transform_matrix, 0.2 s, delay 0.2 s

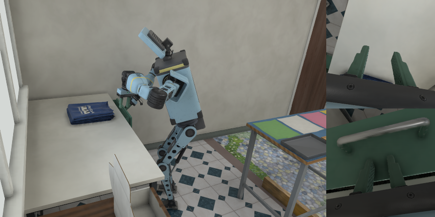R 440 -339 747, 64 30 -71, -43 90 -1, 24. L 352 334 1070, 15 0 -99, 76 64 11, 41. Base. Camera 105 1923 1769, -1 -91 -40, -100 -2 6
right matrix: -0.636 -0.426 0.644 0.440 -0.306 0.905 0.296 -0.339 -0.709 -0.009 -0.706 0.747; gripper: 0.024
left matrix: -0.637 0.757 0.146 0.352 0.765 0.644 0.000 0.334 -0.094 0.112 -0.989 1.070; gripper: 0.041
base: 0.000 0.000 0.000

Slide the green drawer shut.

right matrix: -0.593 -0.425 0.684 0.481 -0.290 0.905 0.312 -0.320 -0.751 -0.013 -0.660 0.746
left matrix: -0.637 0.757 0.145 0.353 0.765 0.644 -0.001 0.335 -0.094 0.111 -0.989 1.069
